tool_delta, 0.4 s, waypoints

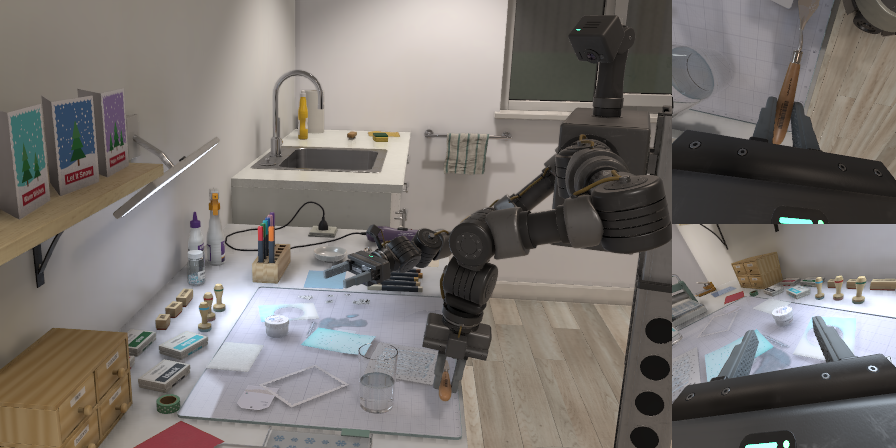R 13 580 1594, -80 11 -60, -60 0 80, 70. L 205 608 1132, -13 99 10, 98 14 -17, 20. Camera 1438, 0 27 96, 100 -1 0

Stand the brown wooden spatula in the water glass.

R500500500 L489438363515456528481
